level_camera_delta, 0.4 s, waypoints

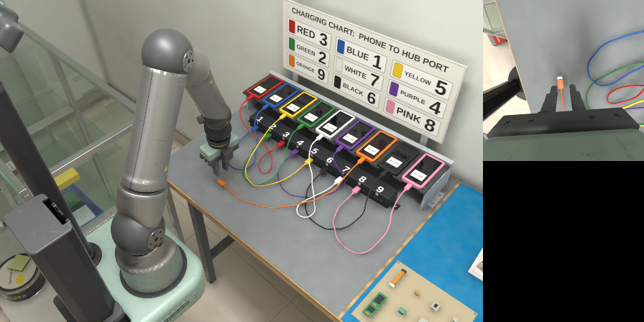R -134 996 961, -6 100 6, 76 1 66, 24. Base. Camera 1879, -5 71 70, 100 7 0

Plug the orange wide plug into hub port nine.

R486517501500500500500 B500500500
